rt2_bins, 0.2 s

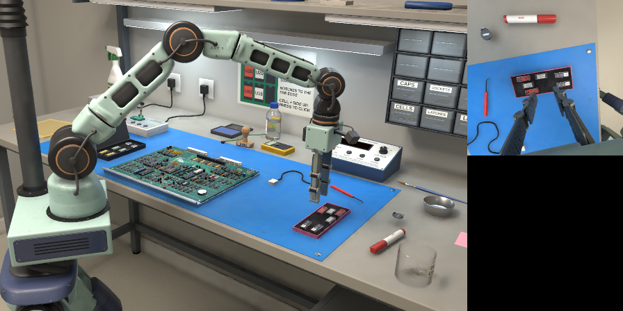R 623 -94 87, -1 0 -100, -75 -66 0, 41. Base. Camera 84 -1146 617, 26 90 -35, 96 -28 1

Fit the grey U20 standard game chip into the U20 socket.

0 141 115 114 129 127 117 181 128 128 128
